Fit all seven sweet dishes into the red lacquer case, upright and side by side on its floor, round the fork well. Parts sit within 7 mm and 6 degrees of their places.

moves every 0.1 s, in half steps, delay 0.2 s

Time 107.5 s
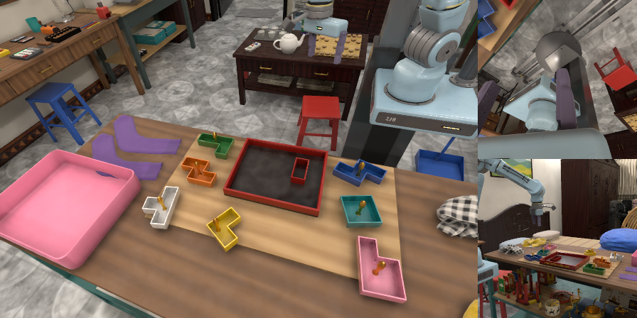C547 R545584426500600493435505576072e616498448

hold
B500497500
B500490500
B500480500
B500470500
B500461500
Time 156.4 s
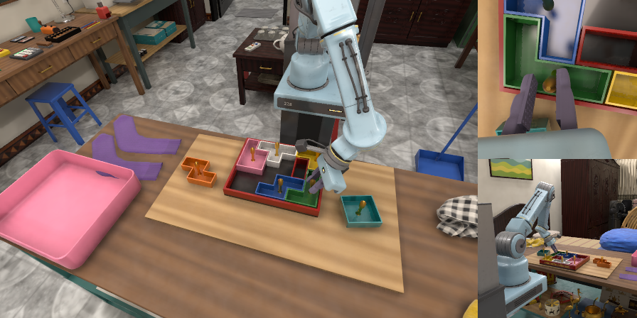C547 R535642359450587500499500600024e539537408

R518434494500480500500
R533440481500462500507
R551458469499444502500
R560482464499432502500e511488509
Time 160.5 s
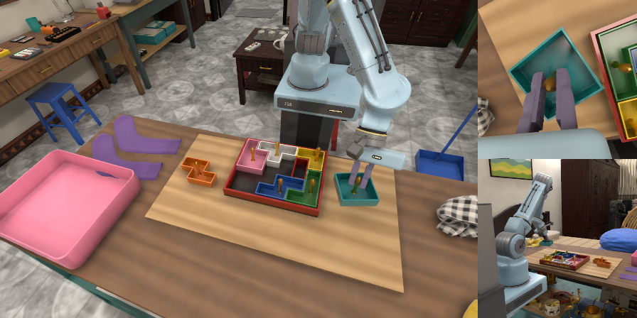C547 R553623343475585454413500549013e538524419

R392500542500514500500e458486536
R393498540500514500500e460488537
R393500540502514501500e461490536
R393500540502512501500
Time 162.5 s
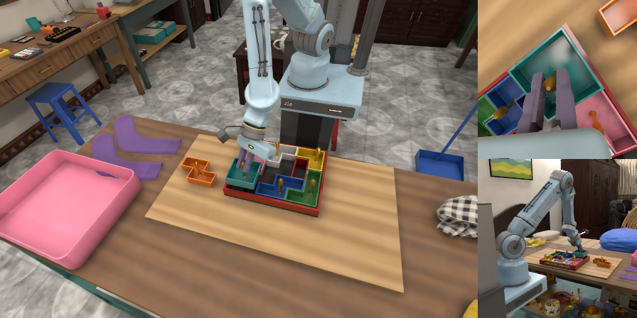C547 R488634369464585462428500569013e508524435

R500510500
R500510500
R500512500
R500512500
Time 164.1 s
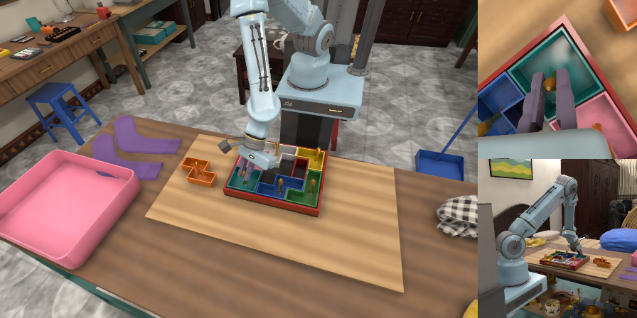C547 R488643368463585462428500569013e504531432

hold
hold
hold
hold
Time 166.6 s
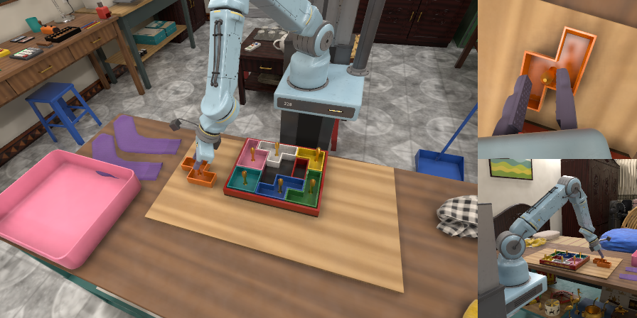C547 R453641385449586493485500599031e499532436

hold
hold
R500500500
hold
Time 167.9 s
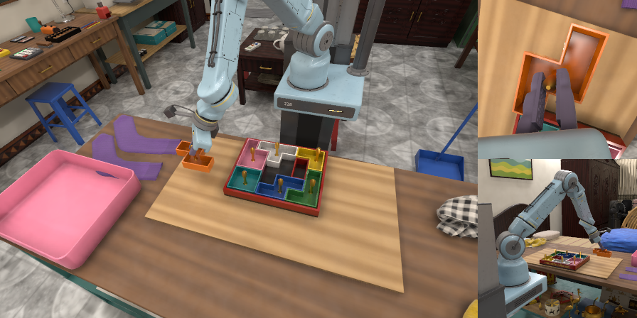C547 R454625384449586490481500598013e502526441

R587490488500434500500
R586498489498432499500
R587502488498432499500
R590502487500430500500
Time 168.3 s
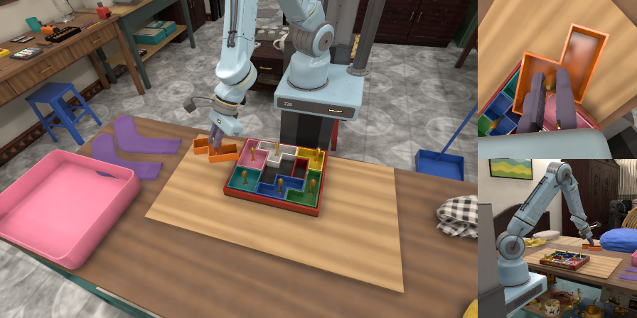C547 R472620381459586468438499579013e508516449

R587500488500432500500e506490512
R570500492498446499500e502494510
R551502494498462499500e505496504
R541502494500470500500e511498496
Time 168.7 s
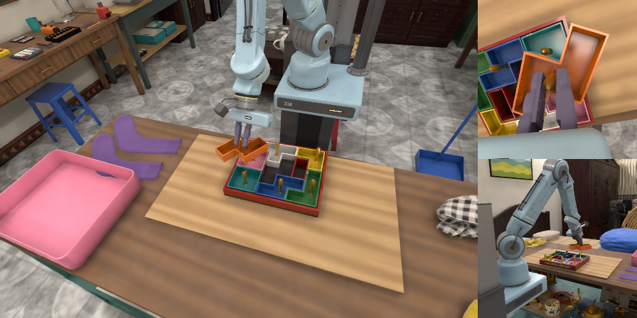C547 R490620378479586453408499539013e511513452

R540500491500470500500e533492481
R552502493500460500500e541490474
R575508493501446498500e528496478
R571516495501452498500e498508486
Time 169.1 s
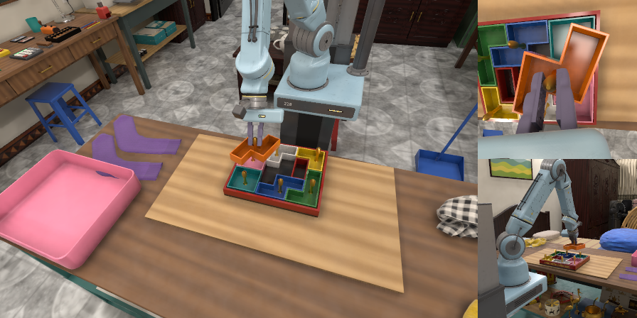C547 R499620377492586449401500515013e515512451

R547528496500472500500e463522496
R525532497e426536510
R518532499500496500500e407548517
R516532500e408556516
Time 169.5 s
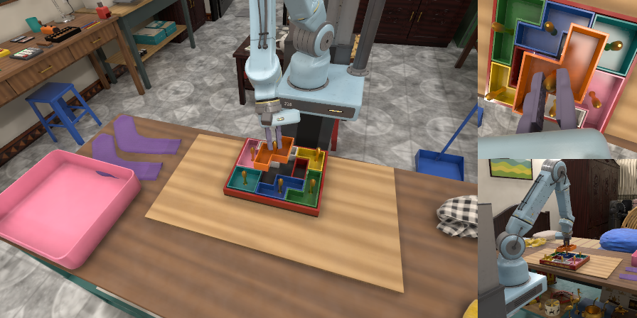C547 R512624375506586449401500487013e515513448

R508536499498498499500
R502532501
R500518500
R500504500
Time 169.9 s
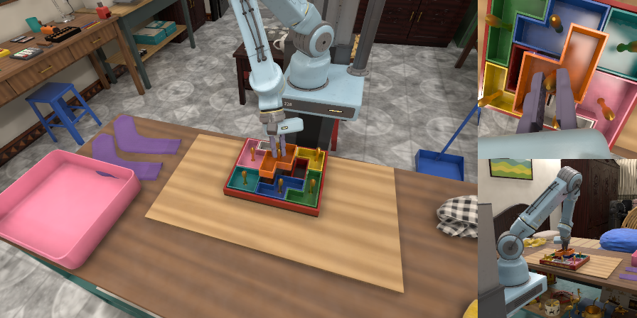C547 R514632375507586449401500485013e496525451

hold
hold
R500500500
R500506500
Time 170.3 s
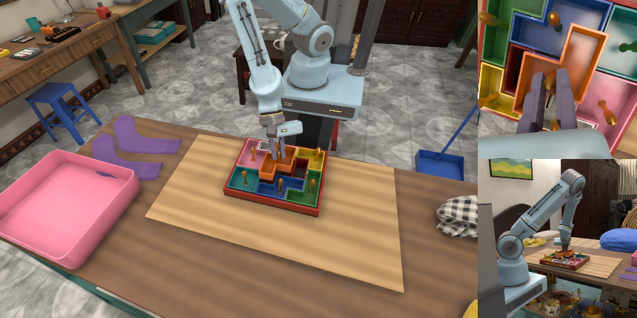C547 R514633375508586449401500485013e492528451

R498510499500500503500
R498510499
R501510498
R500512500502500501500
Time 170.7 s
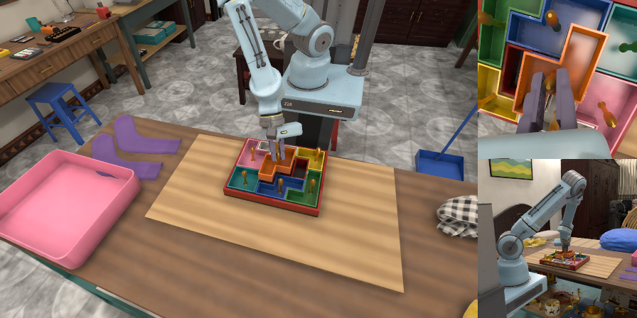C547 R514635375507586449401499485013e491529450

R500510500
R502510501
R499510502
R499510502
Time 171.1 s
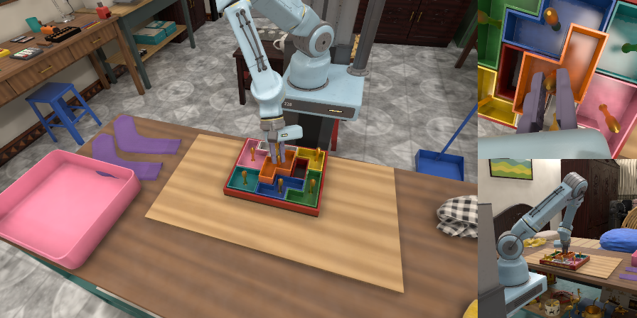C547 R514637375506586450401498485013e490531449

R500510500
R500512500
R500512500
R500510500
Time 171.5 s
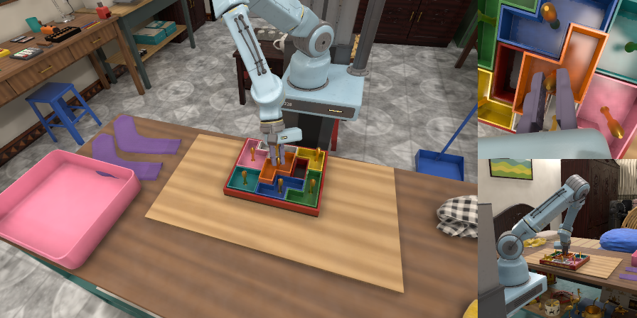C547 R514640375506586450401498485013e487534449

R500510500
R500510500
R500508500
R500504500
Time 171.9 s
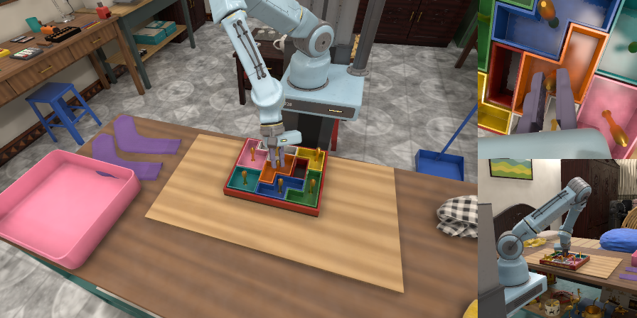C547 R514642375506586450401498485013e485537448

hold
hold
R500500500500500500500
hold
hold
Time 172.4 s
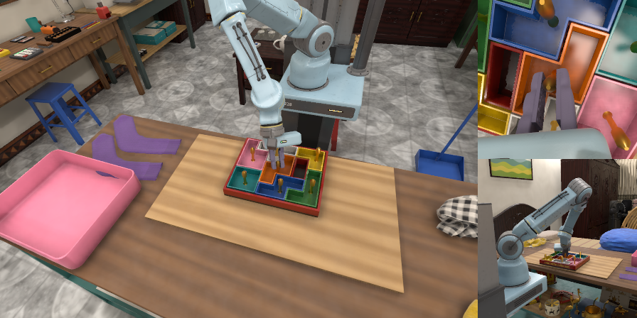C547 R514643375506587450401498485013e485538448

hold
R500500500500500500511
hold
hold
hold
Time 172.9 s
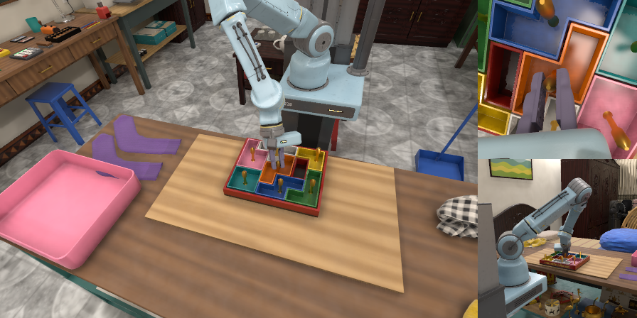C547 R514643375506587451401499485014e485538447

hold
hold
R497476500499500502500
R494450501
R496436505
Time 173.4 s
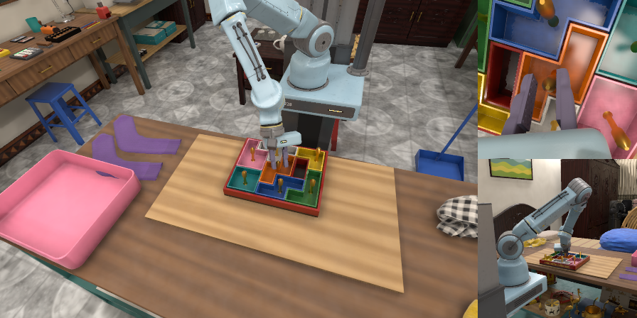C547 R514643375506587450401499485024e485538447

R498436509
R498438512500500500526
R499446514
R497456513
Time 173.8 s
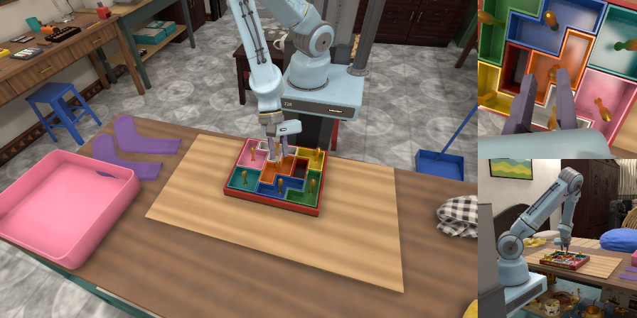C547 R513631376506586450401498485024e497524451

R496462515
R497464516
R498466519
R497462520
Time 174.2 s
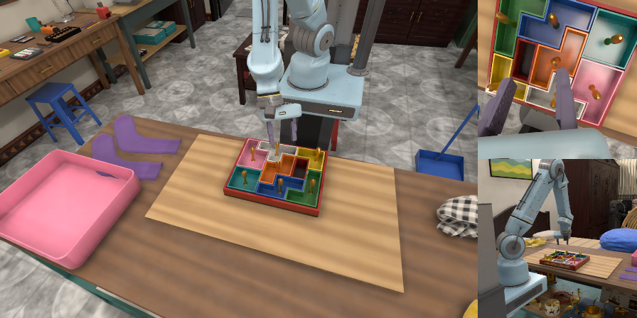C547 R513620379506586449401498485050e519510451

R497460520
R498476512
R500494503
hold
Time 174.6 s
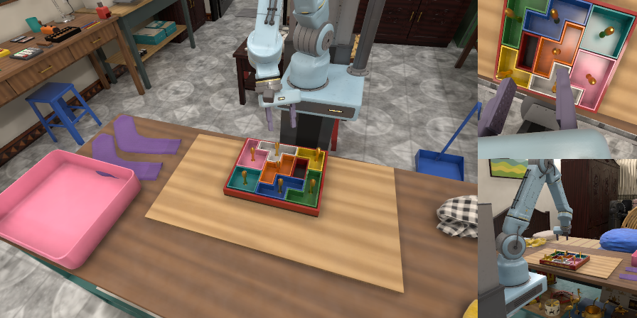C547 R512612383506586449401498485050e529504455

hold
hold
hold
hold
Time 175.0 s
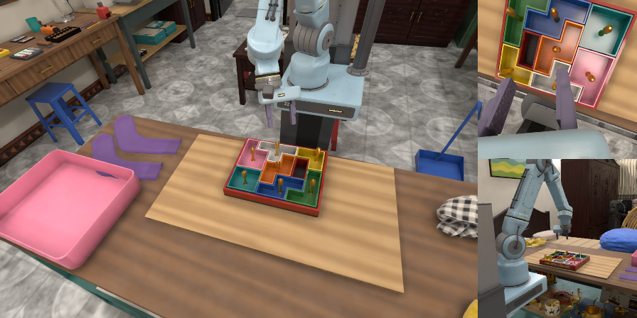C547 R512611384506586450401498485050e530504456

hold
hold
hold
hold
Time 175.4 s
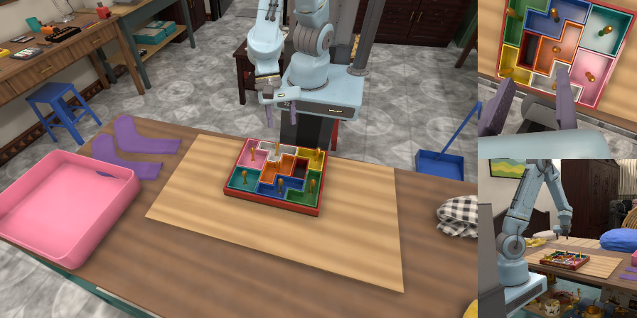C547 R512611384506586450401498485050e530504456

hold
hold
hold
hold
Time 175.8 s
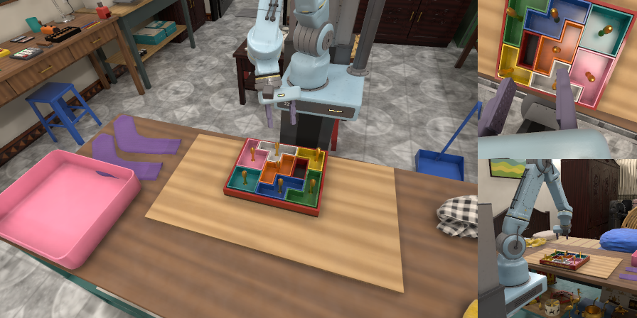C547 R512611384506586450401498485050e530504456

done
